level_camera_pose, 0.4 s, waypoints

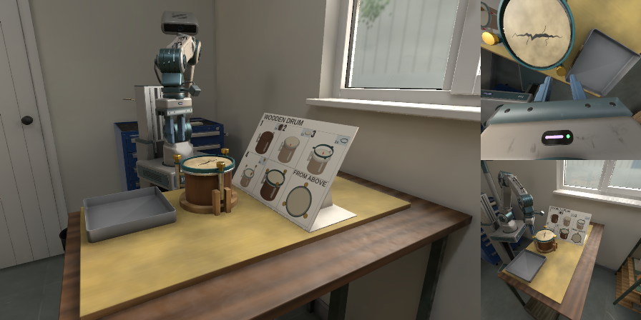R -198 164 841, 0 100 0, -50 0 -87, 36. Base. Camera 1252, 0 27 96, 100 0 0
R450541460500600500450500413036 B500500500

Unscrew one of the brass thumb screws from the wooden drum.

R450554460500600500450500413036
